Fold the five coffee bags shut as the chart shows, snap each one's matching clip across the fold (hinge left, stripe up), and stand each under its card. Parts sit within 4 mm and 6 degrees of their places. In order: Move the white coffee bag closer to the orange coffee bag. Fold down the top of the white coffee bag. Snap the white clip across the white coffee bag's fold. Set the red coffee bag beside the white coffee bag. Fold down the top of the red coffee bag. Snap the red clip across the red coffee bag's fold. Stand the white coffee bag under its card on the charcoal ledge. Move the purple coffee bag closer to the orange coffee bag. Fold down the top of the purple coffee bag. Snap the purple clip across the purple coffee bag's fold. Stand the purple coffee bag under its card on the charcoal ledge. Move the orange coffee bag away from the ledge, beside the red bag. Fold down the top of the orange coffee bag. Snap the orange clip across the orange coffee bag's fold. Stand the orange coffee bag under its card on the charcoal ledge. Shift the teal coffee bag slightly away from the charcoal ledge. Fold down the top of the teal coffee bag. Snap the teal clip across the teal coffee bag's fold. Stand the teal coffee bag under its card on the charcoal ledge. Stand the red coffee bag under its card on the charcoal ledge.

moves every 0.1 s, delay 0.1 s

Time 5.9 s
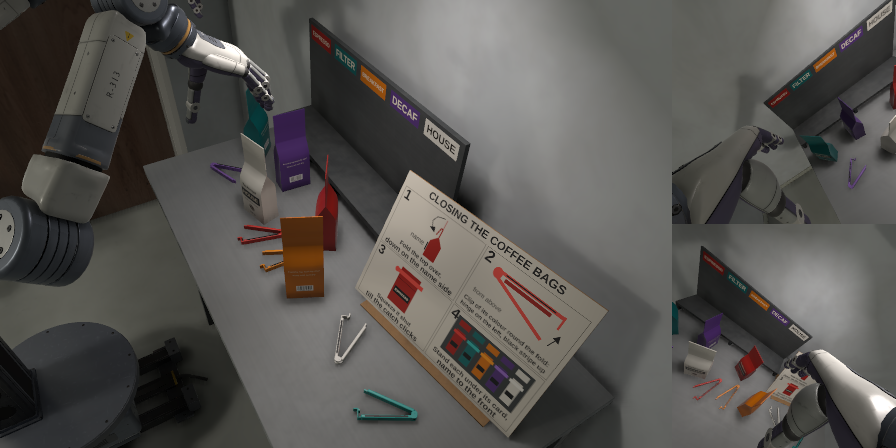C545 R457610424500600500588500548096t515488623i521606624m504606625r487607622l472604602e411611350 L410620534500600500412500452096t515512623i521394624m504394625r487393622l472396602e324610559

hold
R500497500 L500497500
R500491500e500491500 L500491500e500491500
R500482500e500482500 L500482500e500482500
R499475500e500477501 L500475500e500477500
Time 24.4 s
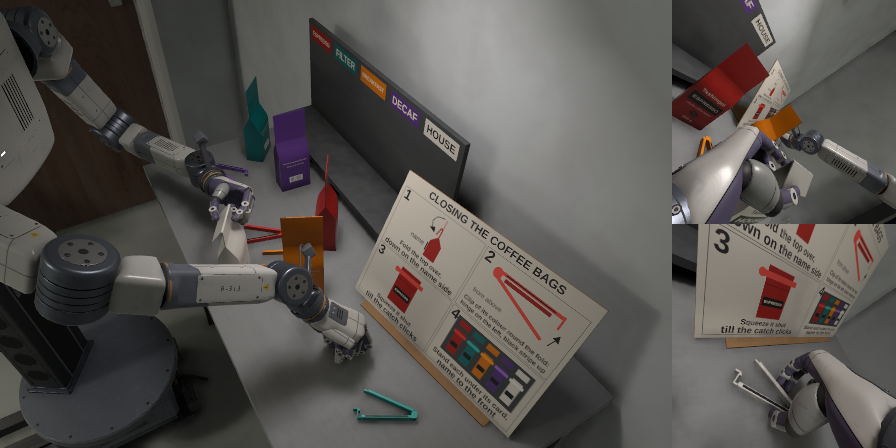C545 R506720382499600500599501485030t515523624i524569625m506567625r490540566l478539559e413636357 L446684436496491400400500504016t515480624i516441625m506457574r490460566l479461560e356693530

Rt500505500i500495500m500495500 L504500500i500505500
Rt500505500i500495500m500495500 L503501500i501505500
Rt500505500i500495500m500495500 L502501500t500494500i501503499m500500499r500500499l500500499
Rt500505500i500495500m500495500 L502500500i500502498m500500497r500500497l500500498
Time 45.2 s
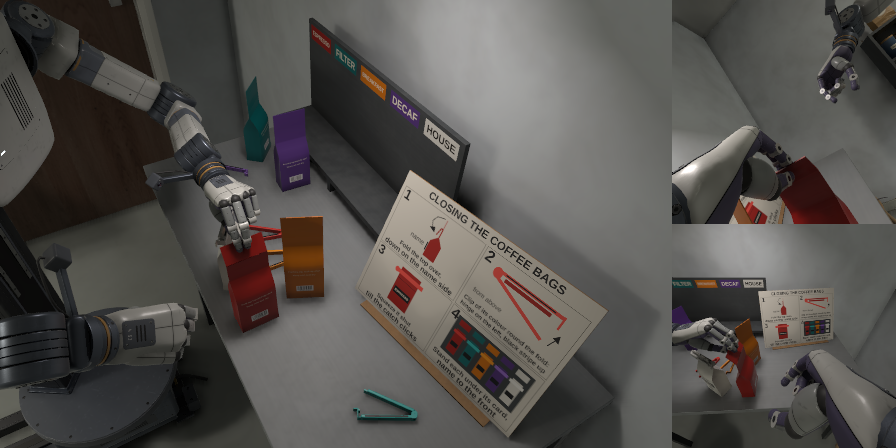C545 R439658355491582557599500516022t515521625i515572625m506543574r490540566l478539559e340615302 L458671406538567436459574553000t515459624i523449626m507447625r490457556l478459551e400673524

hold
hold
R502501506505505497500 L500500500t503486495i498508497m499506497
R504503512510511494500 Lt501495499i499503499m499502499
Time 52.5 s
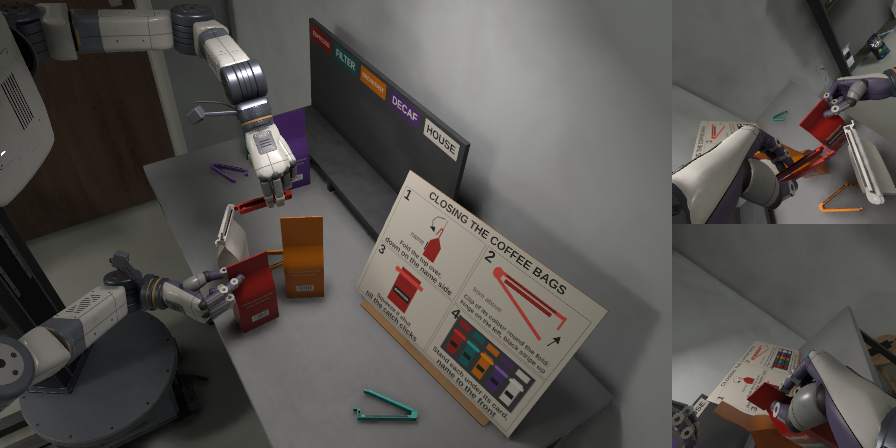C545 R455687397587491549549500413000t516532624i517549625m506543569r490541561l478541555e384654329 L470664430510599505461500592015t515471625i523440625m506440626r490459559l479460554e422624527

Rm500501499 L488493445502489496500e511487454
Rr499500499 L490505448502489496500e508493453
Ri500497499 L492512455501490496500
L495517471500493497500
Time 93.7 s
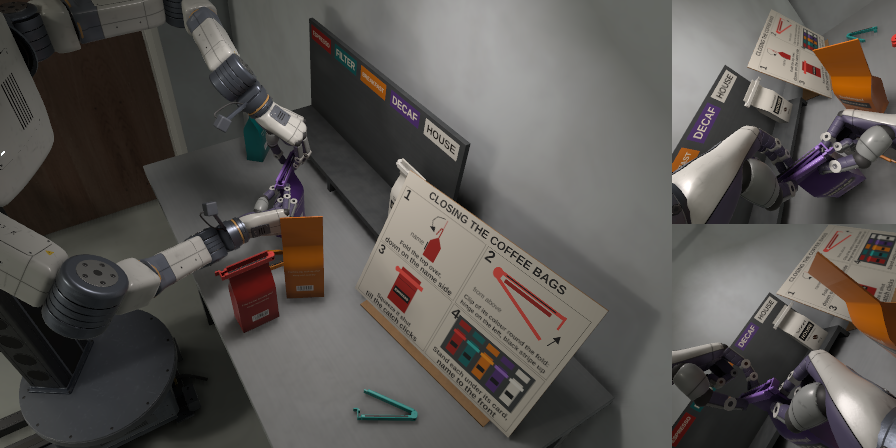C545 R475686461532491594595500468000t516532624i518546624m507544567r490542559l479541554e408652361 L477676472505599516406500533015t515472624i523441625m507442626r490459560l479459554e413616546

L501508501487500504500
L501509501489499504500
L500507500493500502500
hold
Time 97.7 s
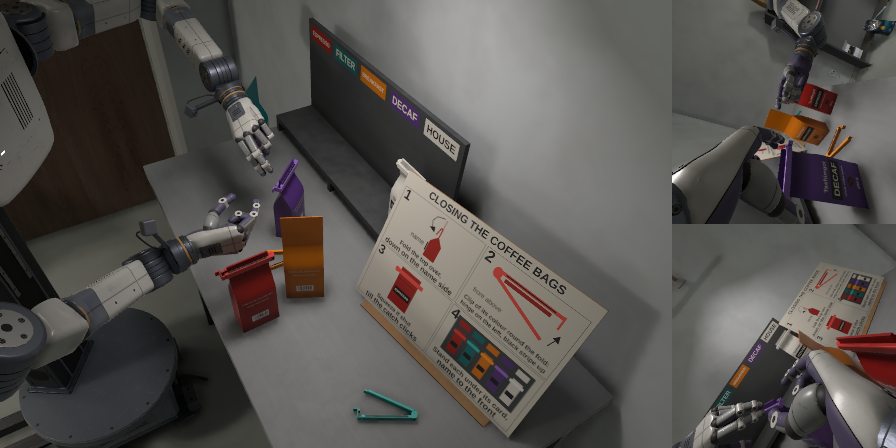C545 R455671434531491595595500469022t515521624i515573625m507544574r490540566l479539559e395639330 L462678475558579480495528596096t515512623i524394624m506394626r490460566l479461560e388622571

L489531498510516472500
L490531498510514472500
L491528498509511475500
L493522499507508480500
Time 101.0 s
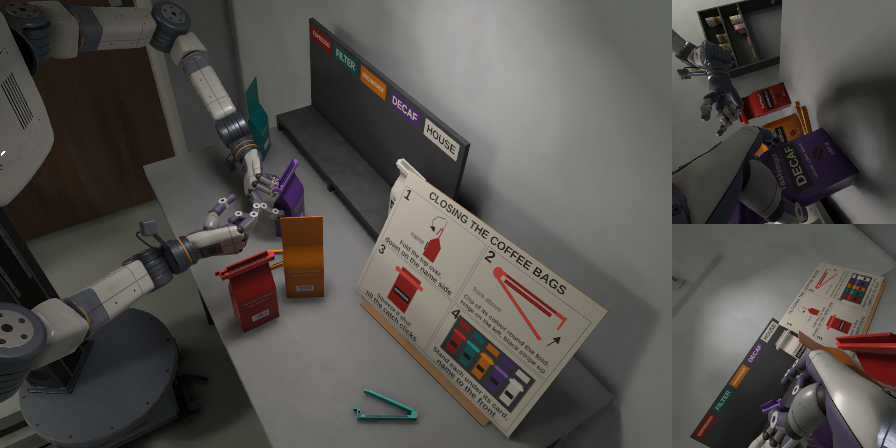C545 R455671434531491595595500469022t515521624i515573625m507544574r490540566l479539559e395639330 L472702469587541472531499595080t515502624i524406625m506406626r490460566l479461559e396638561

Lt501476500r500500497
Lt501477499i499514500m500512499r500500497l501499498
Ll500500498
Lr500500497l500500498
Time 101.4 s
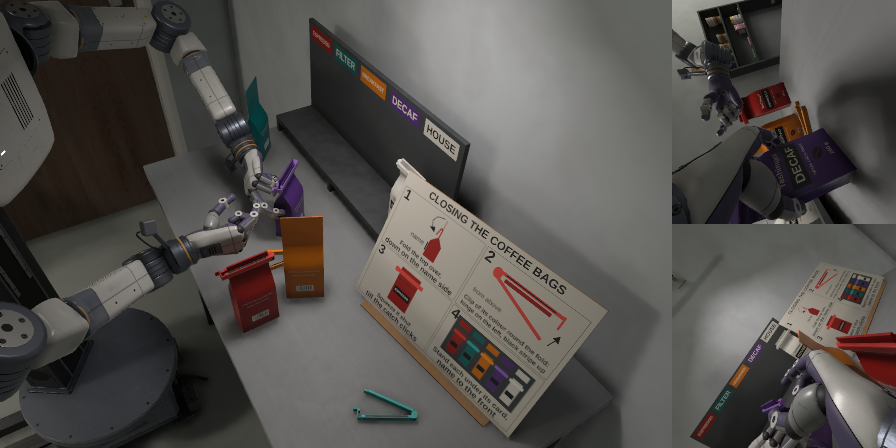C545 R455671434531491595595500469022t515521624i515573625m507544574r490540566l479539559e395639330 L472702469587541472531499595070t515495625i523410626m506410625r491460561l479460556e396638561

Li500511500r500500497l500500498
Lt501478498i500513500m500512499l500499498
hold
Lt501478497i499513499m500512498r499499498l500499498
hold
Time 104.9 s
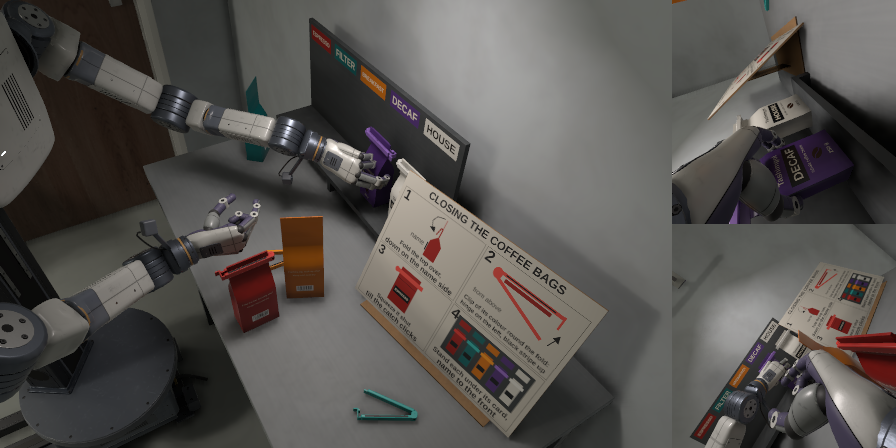C545 R455672434531491595595500469022t515521624i515573625m507544574r490540566l479539559e395639330 L525689480581539544453499588062t514491624i524415625m506414625r490458556l478458551e403671518

hold
L500500500
hold
hold
Lt500490500i500505500m500505500
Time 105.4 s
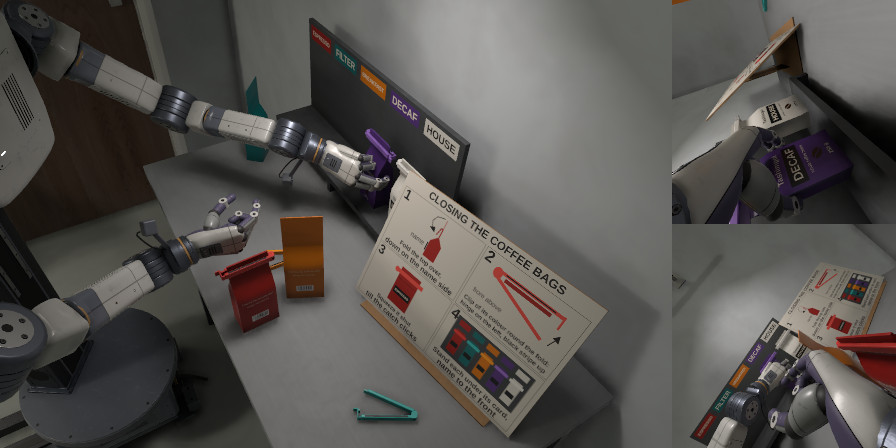C545 R455671434531491595595500469022t515521624i515573625m507544574r490540566l479539559e395639330 L525690480581538544453499588062t514491624i524415625m506414625r490458556l478458551e403672518

Lt501500500i500501500m500501500
Lt500502500i500498500m500498500
Lt499503500i500496500m500496500
Lt499509500i500490500m500489500r500501502l500501501
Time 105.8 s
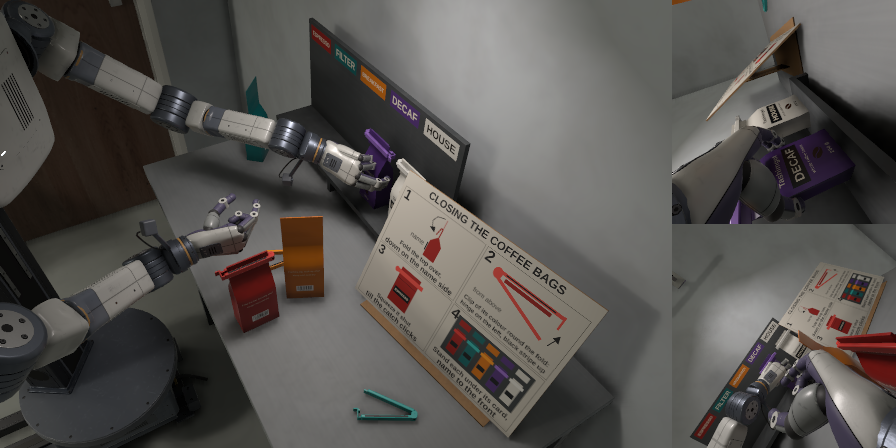C545 R455671434531491595595500469022t515521624i515573625m507544574r490540566l479539559e395639330 L525690480581538544453499588067t515495624i524413625m506413626r490458556l478458551e403672518

Lt499520497i499483499m500480499r500503503l501503503
L500501500t500518497i499487499m500484499r500502506l500501504
Lt501509499i500494500r500501504l500501503
Li500497499m500499500r500500503l500499504
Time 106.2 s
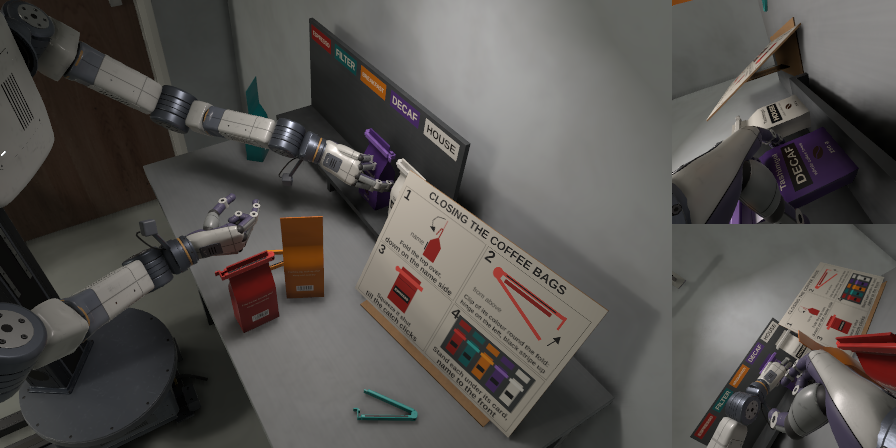C545 R455671434531491595595500469022t515521624i515573625m507544574r490540566l479539559e395639330 L525690480581538544453499588096t515513622i523396625m506394625r490460561l478460554e403672518

Lr500500502l501501504
Lr500500502l501501504
Lt500499500i500499500r500500502
Lr500500502
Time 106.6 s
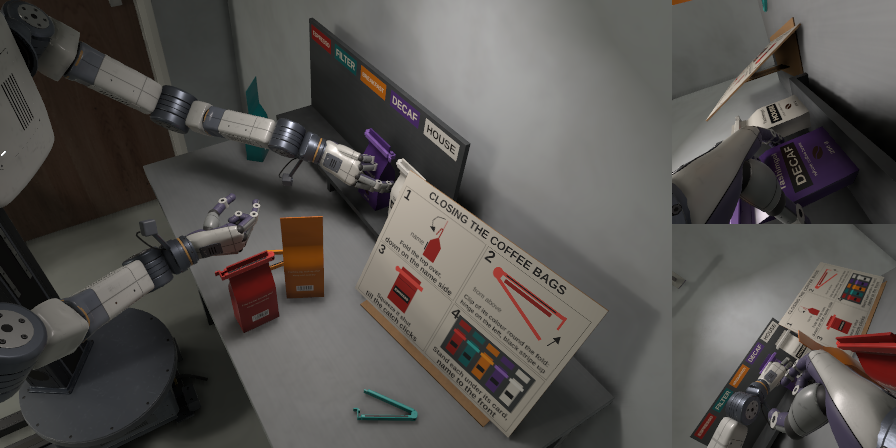C545 R455671434531491595595500469022t515521624i515573625m507544574r490540566l479539559e395639330 L525690480581538544453499588096t515513623i523394624m506394625r490460564l479461559e403672518

Lr500500502
hold
hold
hold
Lt500498501
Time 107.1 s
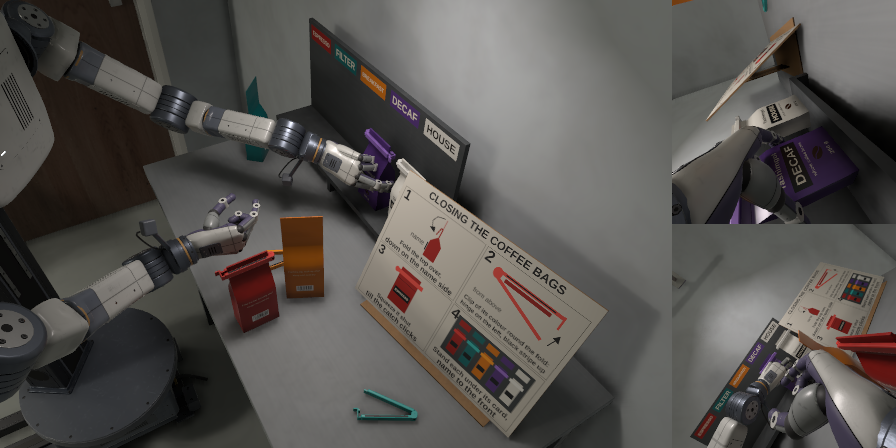C545 R455671434531491595595500469022t515521624i515573625m507544574r490540566l479539559e395639330 L525690480581538544453499588096t515513622i523394624m506394625r490460566l479461560e403672518

hold
hold
Lt500499500
hold
L496498498
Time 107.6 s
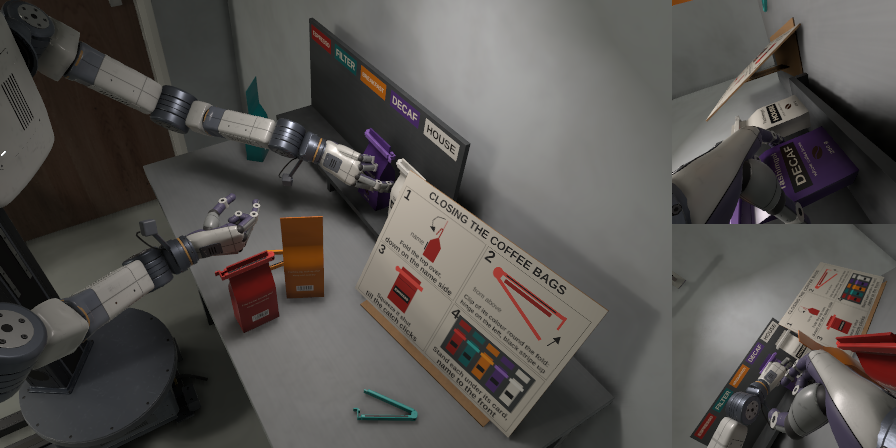C545 R455671434531491595595500469022t515521624i515573625m507544574r490540566l479539559e395639330 L525690480581538544453499588096t515512623i523394624m506394625r490460566l479461560e403672518

L489494494
L482491491t499500500
L479489489t500501500
L479490488
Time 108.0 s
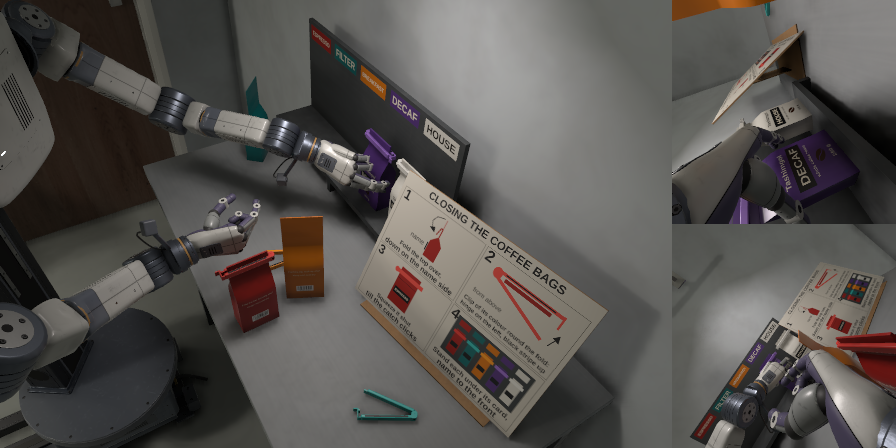C545 R455671434531491595595500469022t515521624i515573625m507544574r490540566l479539559e395639330 L521688478581538544453499588096t515511623i523394624m506394625r490460566l479461560e401673519

L481491489
L486494492
hold
L499499499
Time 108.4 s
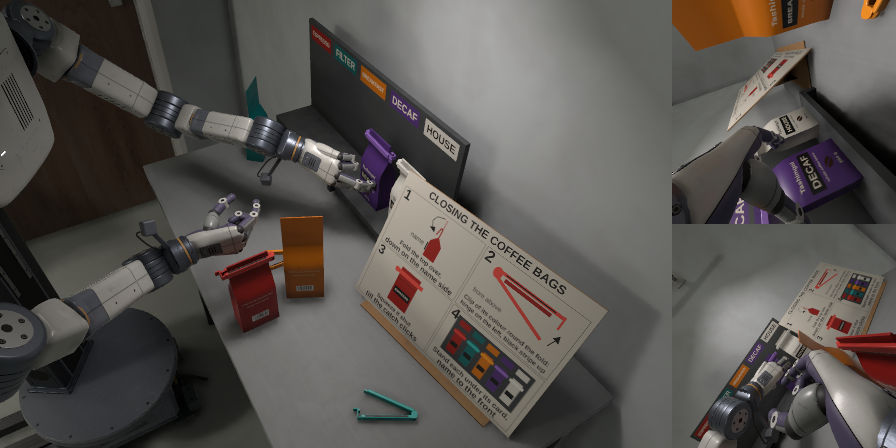C545 R455671434531491595595500469022t515521624i515573625m507544574r490540566l479539559e395639330 L513684474581538544453499588096t515512623i523394624m506394625r490460566l479461560e397677520

hold
hold
R489500492500504500500 L497493491498500506500t500486501i500512501m500512500
R477500483500509500500 L493485481495500512500
R465500473500513500500e479505483 L489475469492502519500t500487501i500513500m500512500
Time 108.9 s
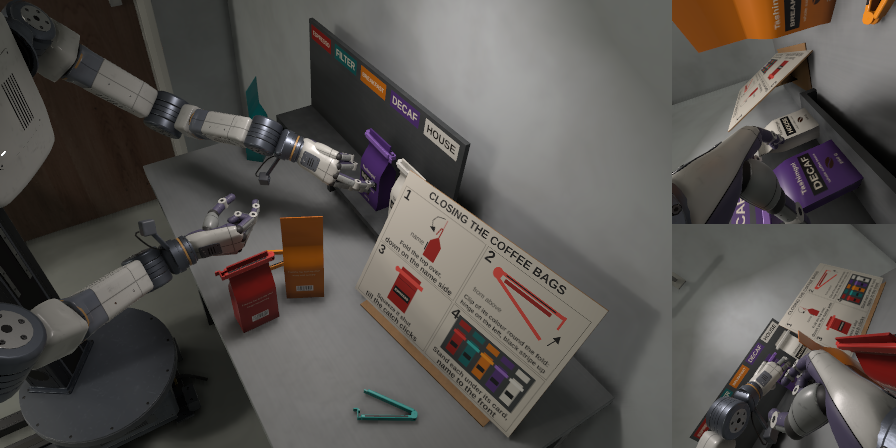C545 R454671433533491594595500467022t515521624i515573625m507544574r490540566l479539559e394639329 L512684473580541544453498588096t515510623i523397625m506397625r490460566l479461560e398676520

R457499467500516500500e475506481 L486470462490504525500i500511500m500512500
R453499465500517500500e471510482 L485466459490505528500i500513500m500512500
R452500465500518500500e470514484 L484468459490506529500t500498498i500513500m500512500e533461478
R452500465501518500500e471515487 L483468459489508528500t500492499i500512500m500512500e530458477
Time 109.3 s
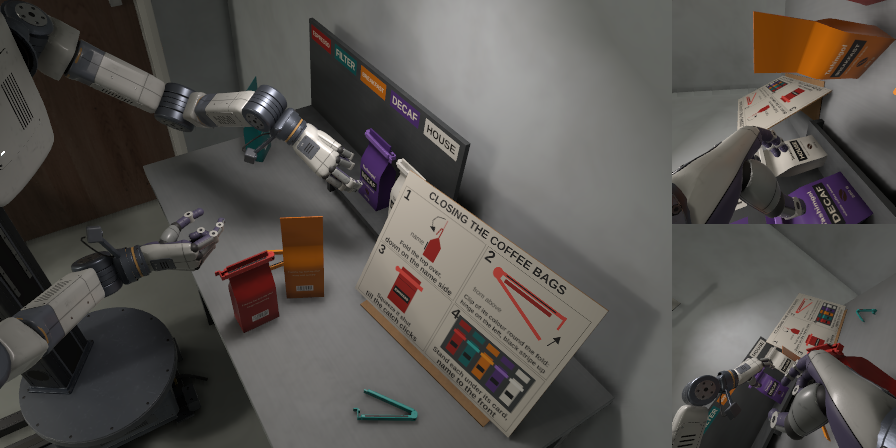C545 R438671420552492585585500448022t515521624i515573625m507544574r490540566l479539559e383642322 L506673458564570533458495591066t515496625i523415625m506414625r490460566l479461560e409666512

R455500467501517499500e474514490 L483469460489509527500t500489500i500512500m500512500
R463500473500514499500e479512494 L482472458489510527500t500489500i500506500m500511500
R474500481500510499500e485509497 L480479457490511526500t500489500i500505500m500505500
R486500490501506499500e492506499 L478489456492512525500t500489500i500503500m500503500
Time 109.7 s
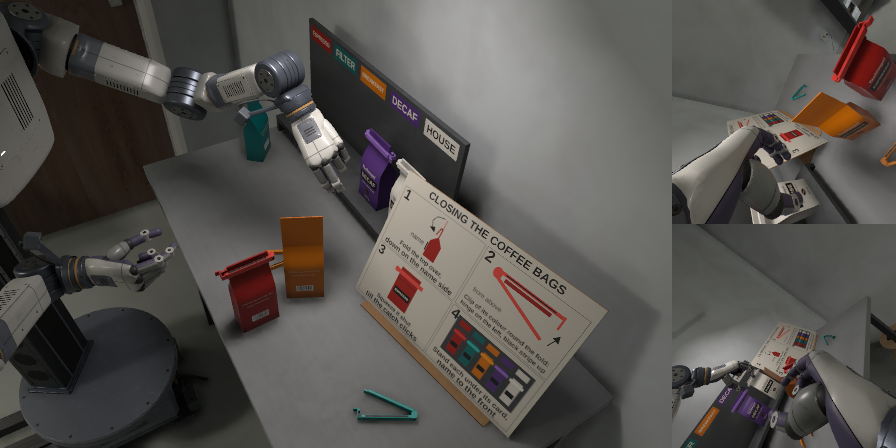C545 R420671406571492570571500429022t515521624i515573625m507544574r490540566l479539559e372647317 L498661440534593515472495596042t515486624i523429625m506429625r490460566l479461560e420650501

R495500497e498503500 L477498458494513522500t500498500m500502500e508472471
L481502467495511517500t500490498i500507499m500507498r500499498l500499498e506476481
L487502477496508512500t500497500i500501500m500501500r500499500l500499500e503481488
L493502488t500489498i500504499m500504499r500500499l500500499
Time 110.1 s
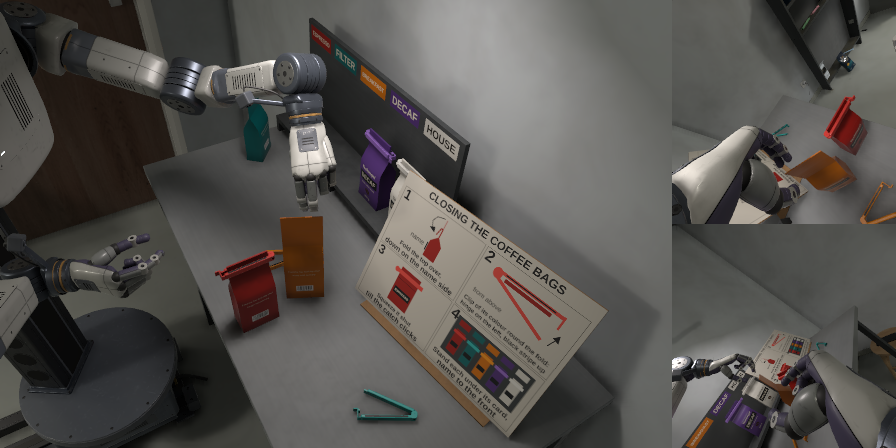C545 R416671403574491566567500425022t515521624i515573625m507544574r490540566l479539559e370649317 L487659422505600502491498600029t515477624i523433625m506434625r490460565l479461559e423638488

Lt500501501i500497501m500497501r500500501l500501501
R500500500
L500500501500500500500
L500502501t500496500i500506500m500504500
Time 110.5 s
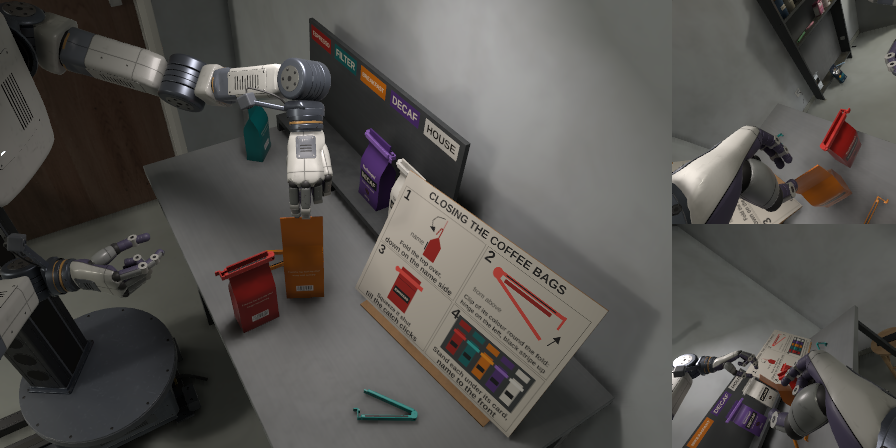C545 R416671404574491567567500426022t515521624i515573625m507544574r490540566l479539559e370649317 L485659419500600500494500600024t515473624i523433626m506434625r490460565l479461559e424636487

L500508501e500502505
L500515501499500500500t500494500i500507499m500505500e500505508
L499521502t500496500i500506499m500505500e499510508
L500523501t500496500i500505500m500505500
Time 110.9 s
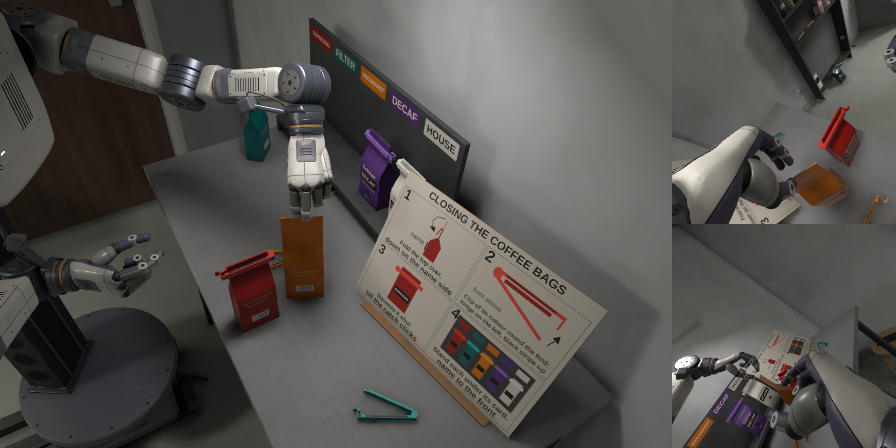C545 R417671403574491567567500426022t515521624i515573625m507544574r490540566l479539559e370649317 L485662420500600500494500600016t515469624i523439626m506437625r490460566l479461559e424636488

L500518500t500496500i500504500m500505500
L500511499t500496500i500504500m500505500
Lt499496500i500505500m500505500
Lt499495500i500505500m500505500
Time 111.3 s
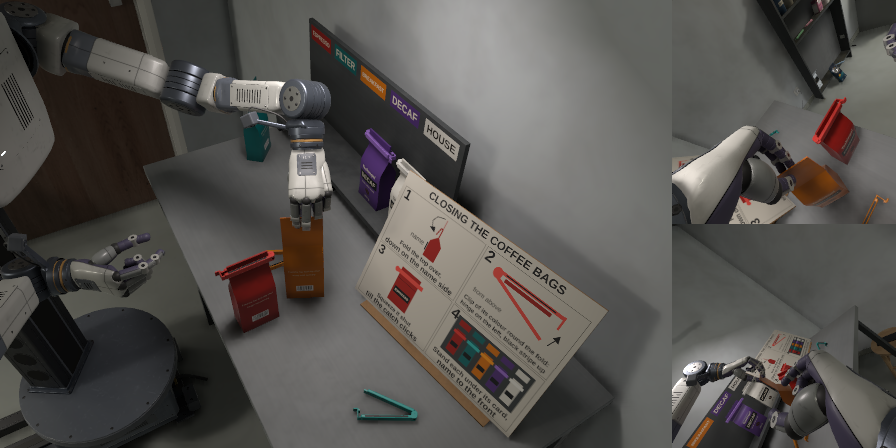C545 R417671404574491567567500426022t515521624i515573625m507544574r490540566l479539559e370649317 L485670420500600500494500600005t516464624i523445625m506443625r490460566l479461559e423640489

Lt500495500m500505500
Lt500499500i500502500m500501500
Lt501492497i499505498m500503498r500500499l500499499
Lt502485494i498508497m499506496r500500497l501499498
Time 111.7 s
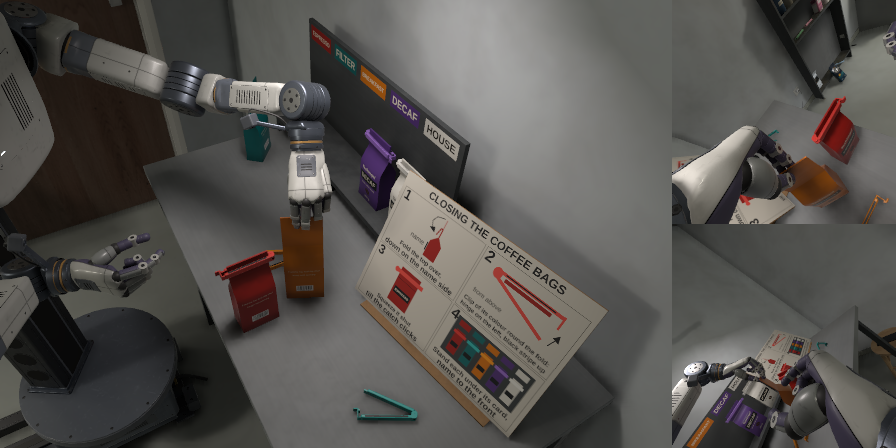C545 R417671403574491567567500426022t515521624i515573625m507544574r490540566l479539559e370649317 L485670420500600500494500600000t515462625i524448626m506447626r490460566l479461559e423640489

Lt502480491i497510495m499508495l501499497
Lt502481492r500500497
Lt502481492i497511495m499509495r500500497l500500498
L500498500m499509496l500500498
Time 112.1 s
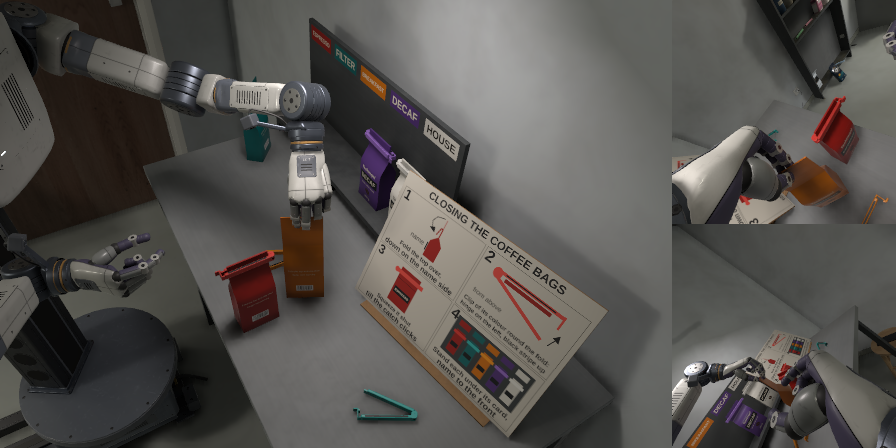C545 R417671404574491567567500426022t515521624i515573625m507544574r490540566l479539559e370649317 L485670420500600500494500600000t515460624i523449625m506448625r490460562l479460556e423641489

L500489500i497510496r500500497l500500498
L498478501
L491475506500496500500r500499497l500499498
L481479511500492500500
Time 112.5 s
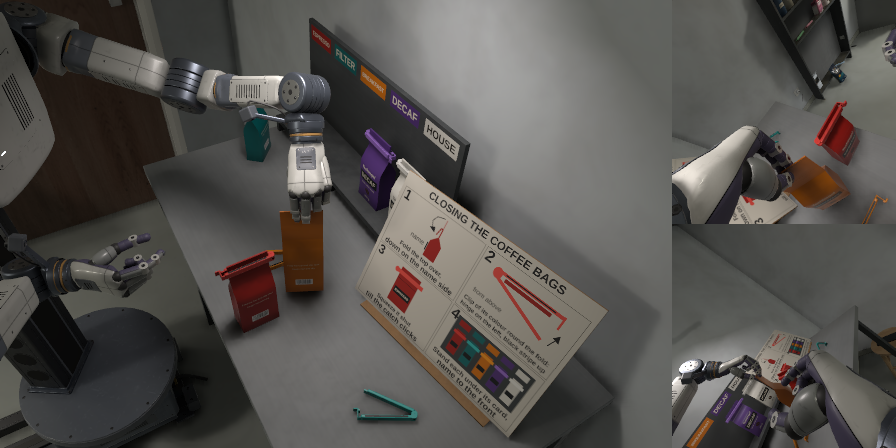C545 R417671403574491567567500426022t515521624i515573625m507544574r490540566l479539559e370649317 L485665420500600500494500600000t515460624i523448625m506448625r490460559l479460554e423639490

L469487514500485500500
L460493514500480500500i498511496r499499498l500499498
L452497508500474501500
L447497497500470501500e488521526
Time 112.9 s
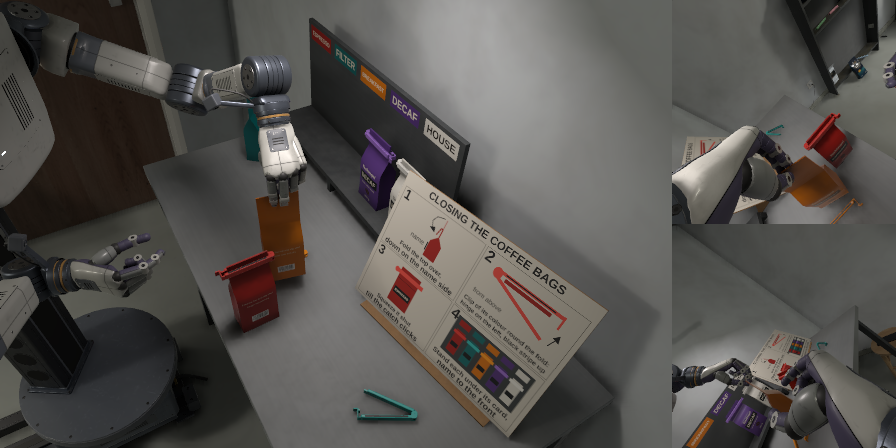C545 R417671404574491567567500426022t515521624i515573625m507544574r490540566l479539559e370649317 L471660426500600500470500596000t515460624i522449626m506449625r490458557l478459552e420648502

L449500490500470500500e492511517
L458504490500475500500e495507509
L473511494500484501500e496506505
L488517497500492501500e496508505
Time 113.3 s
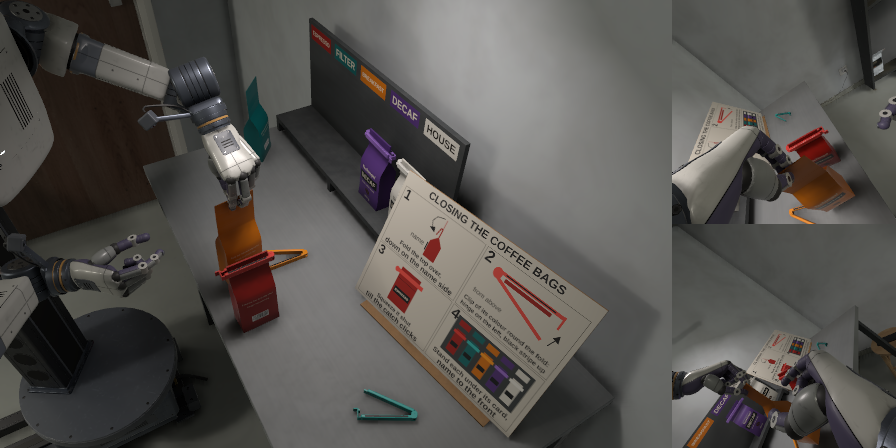C545 R416671403574491567567500426022t515521624i515573625m507544574r490540566l479539559e370649317 L452661423501600500436501577000t515460624i522449626m506448625r490458556l478458551e416655510

L497515499
hold
L500500500
hold
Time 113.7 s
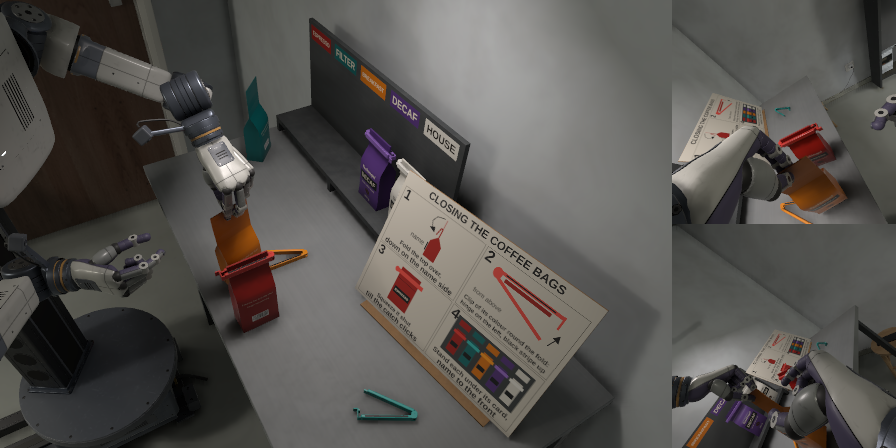C545 R417671404574491567567500426022t515521624i515573625m507544574r490540566l479539559e370649317 L450667423500600500433500574000t515460624i522449626m506449625r490458556l478458551e415658511

L500499500
hold
L498503500
L495508499500501498500
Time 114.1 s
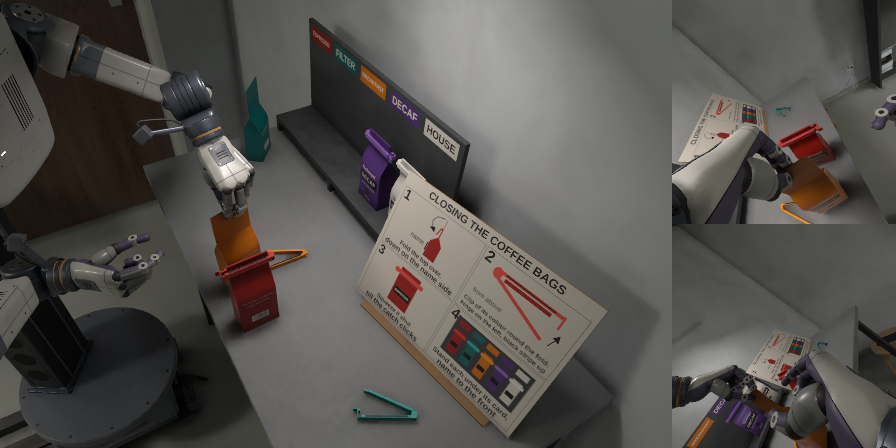C545 R417671404574491567567500426022t515521624i515573625m507544574r490540566l479539559e370649317 L450667423500600500433500574000t515460624i522449626m506449625r490458556l478458551e415658511

L494509499499501496500
L494507501496500494500
L495504503490499490500
L495503505484500485500
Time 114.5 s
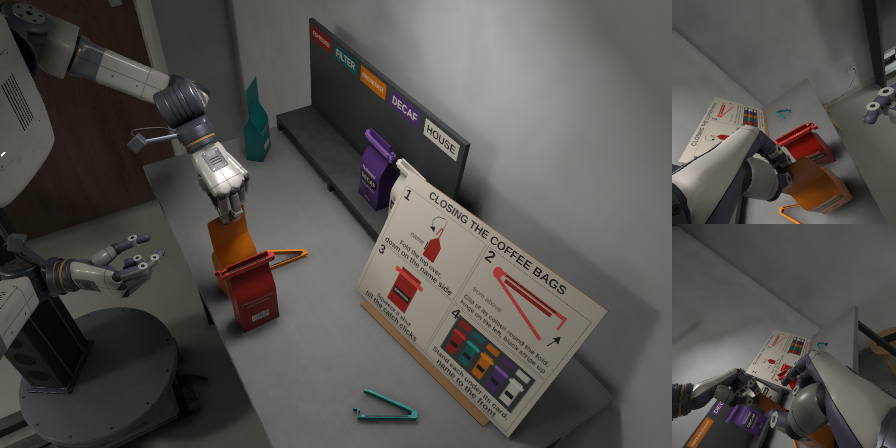C545 R417671403574491567567500426022t515521624i515573625m507544574r490540566l479539559e370649317 L448670422507600496434508574000t515460624i522449626m506448625r490458556l478458551e412661513

L494503507480500481500
L493504508479500481500t502482493m500509495r500499500
L493505507478500481500
L493506506478500480500
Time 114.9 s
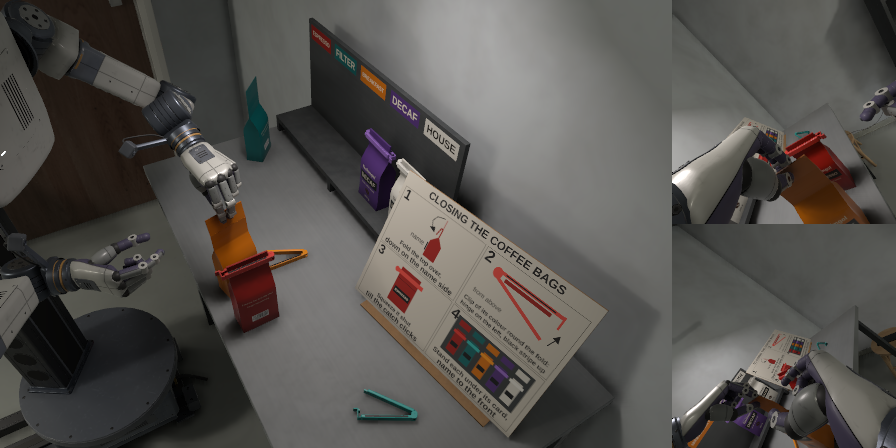C545 R417671404574491567567500426022t515521624i515573625m507544574r490540566l479539559e370649317 L447670424532589469440545567000t514460624i522449626m506448625r490458556l478458551e399672526

L494506505480500482500
L495506504483500485500
L497505502489500490500
L499503501495500495500
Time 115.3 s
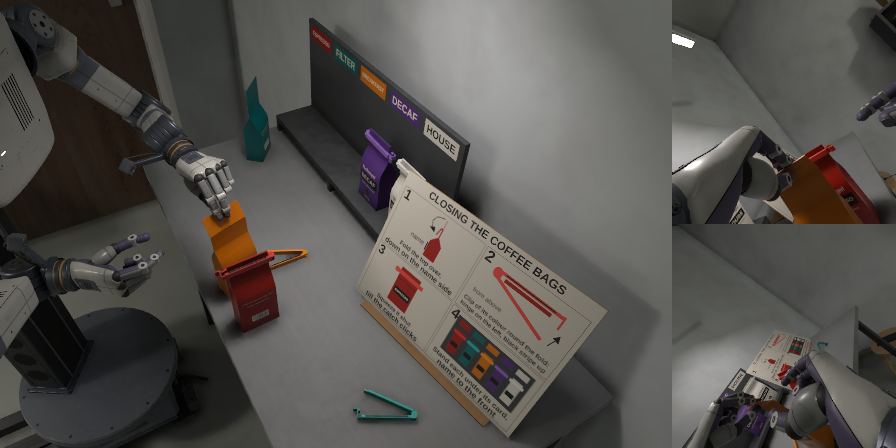C545 R416671404574491567567500426022t515521624i515573625m507544574r490540566l479539559e370649317 L445671426551568447454573551000t514460624i522449626m507448625r490457556l478458551e379684533

hold
hold
R502501500500500499500
R510504502500500493500 Lt501492497i500505498m499504498
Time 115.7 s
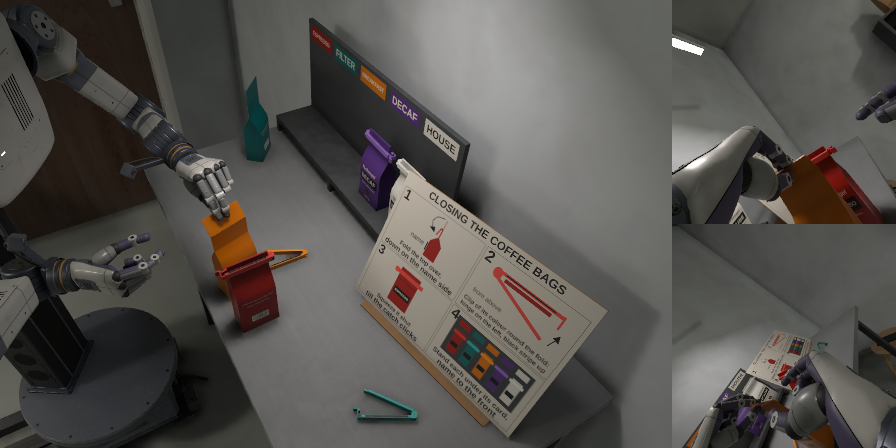C545 R417671404574491567567500426022t515521624i515573625m507544574r490540566l479539559e370649317 L445671426552566446456575549000t515460624i522449626m507449625r490457556l478458551e375686533

R521505504500499487500 Lt500501500i500499500m500499500
R536497507500499490500 L501501499t500502500i500498500m500498500
R548485510499500498500e522489508 L500500500t500504500i500495501m500496500
R549479512499500508500e522481505 L495493506t500512500i500488500m500487500r500501502l500501502
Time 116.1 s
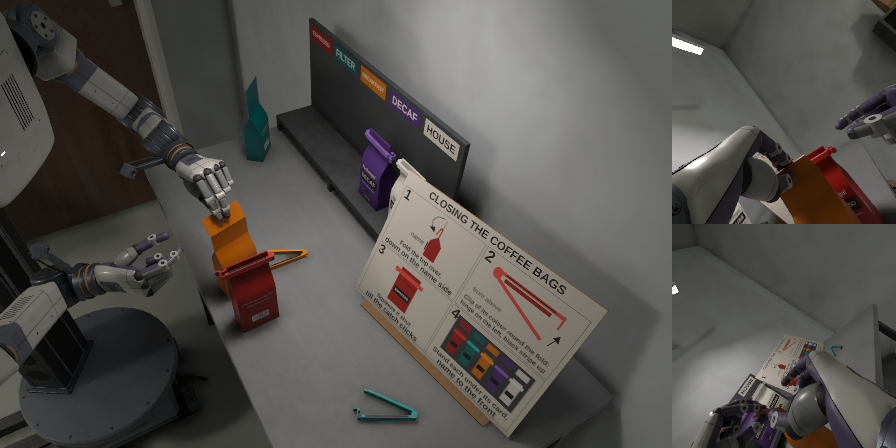C545 R428671406572482567567491426022t515521624i515573625m507544574r490540566l479539559e375651320 L445672426552566446456575549001t514462624i523447626m507447625r490457556l478458551e375686533

R544481514500499513500e520479503 L492487512501500501500t501525499i500475499m500481499r500501504l501503503
R533493517501499510500e519491509 L503491516508498506500t501532499i500473500m500478500r500503505l501502505
R524506519500500505500e519504516 L519501517515498510500t500519500i500482499m499480500r500501506
R513516516e514511516 L535513515521499514500t500507500i500491499l500500502
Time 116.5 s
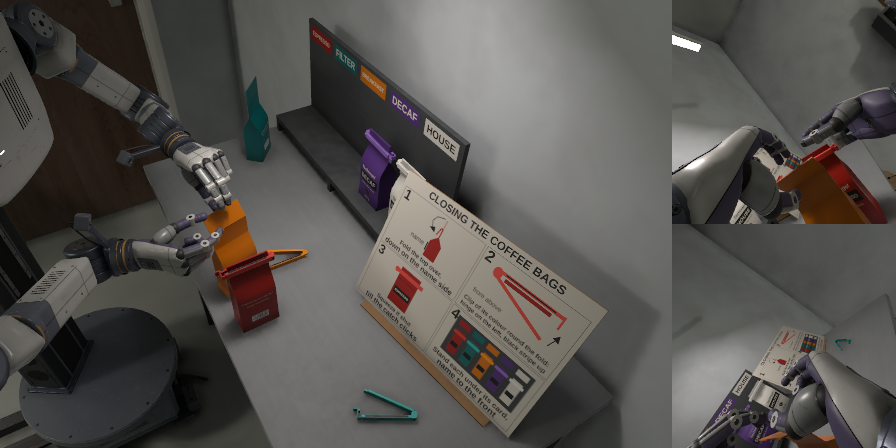C545 R444666412573490568568500427022t515521624i515573625m507544574r490540566l479539559e384645323 L445668431550572452452569554052t515490624i523420626m507425625r490460561l479461555e377683537

R503518512e508512513 L544523514524500517500r500499503l500500502
R496517509 L542531513524502517500r500500502
R493516508 L533538511521505515500i501499500m500499500r500500502l500500502
R493519506 L529545509518507514500
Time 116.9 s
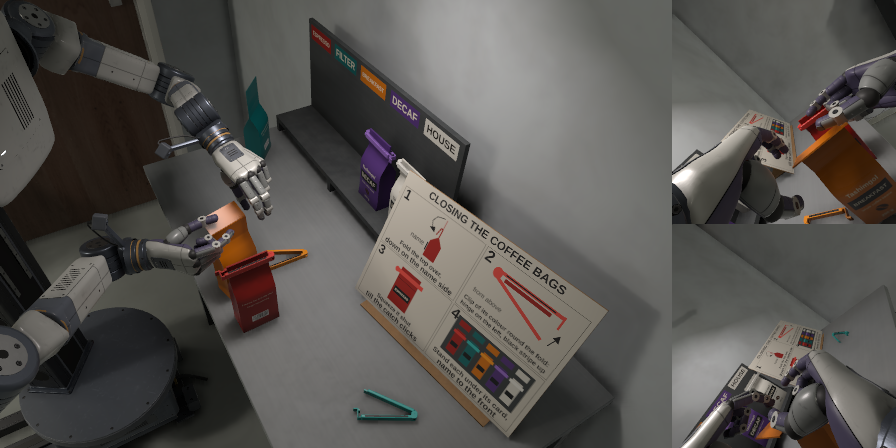C545 R446673417573491567568500426022t515521624i515573625m507544574r490540566l479539559e388649329 L461680437530593479441536572061t515492624i523415625m506416625r490460565l478461558e397666539

R496520505 L528548508515508514500l501500502
R499520501 L526548507512510514500
R501518499e501505504 L524544507509511513500
R501512499 L519536506505509510500
